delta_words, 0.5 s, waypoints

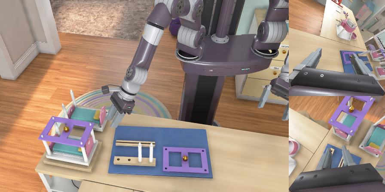R -128 792 690, -45 85 -26, -49 1 87, 34. L 496 739 695, -46 53 -71, -89 -32 33, 94. Base. Camera 1007, 0 69 73, 100 0 0

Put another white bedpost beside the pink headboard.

R right 106 down 24 near 60 tipaway 4 cw 3 tipright 8 L right 0 tipaway 0 B500500500
